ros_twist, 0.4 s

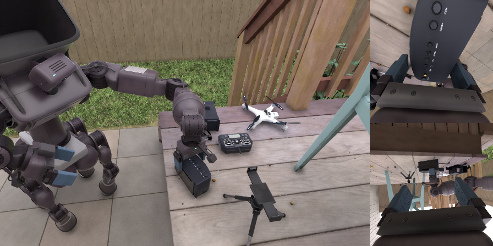R 651 -160 973, 41 65 -64, -88 47 -8, 94. L 855 171 841, -1 -1 -100, -39 -92 1, 94. Camera 1159 -308 1483, -44 64 -63, 81 59 2

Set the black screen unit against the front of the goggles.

right_twist: {linear: {x: 0.000, y: 0.000, z: 0.000}, angular: {x: 0.00, y: 0.00, z: 0.00}}
right_gripper: {position: 0.094}
left_twist: {linear: {x: -0.002, y: 0.000, z: -0.004}, angular: {x: 0.00, y: 0.00, z: 0.00}}
left_gripper: {position: 0.054}
